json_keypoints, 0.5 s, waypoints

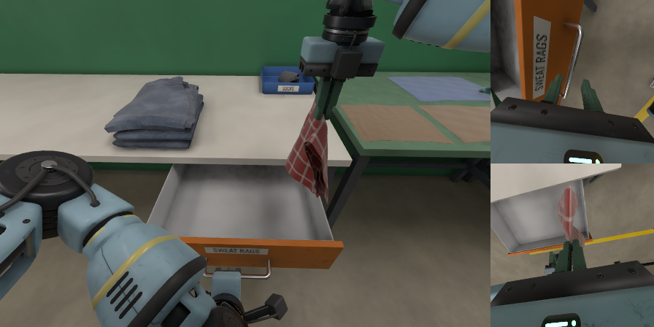R 575 -148 1046, -1 0 -100, -1 -100 0, 5. L 371 31 740, 59 -2 -81, -81 1 -59, 36. Base. Head 0 42. Camera 224 0 1229, 74 0 -67, 0 -100 0
{"right": {"points": [576.3, -148.9, 1165.6, 575.4, -135.9, 1045.6, 575.3, -160.8, 1045.5]}, "left": {"points": [299.8, 32.7, 837.3, 347.8, 30.9, 723.8, 393.3, 30.2, 757.0]}, "base": [0.0, 0.0, 0.000], "head": [0.000, 0.733]}

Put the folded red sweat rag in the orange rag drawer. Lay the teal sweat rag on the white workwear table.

{"right": {"points": [575.9, -139.7, 1163.7, 574.9, -125.3, 1043.9, 574.7, -150.1, 1043.5]}, "left": {"points": [329.2, 44.5, 889.1, 346.5, 44.0, 766.6, 402.4, 44.8, 789.3]}, "base": [-0.1, 0.1, 0.000], "head": [-0.003, 0.732]}
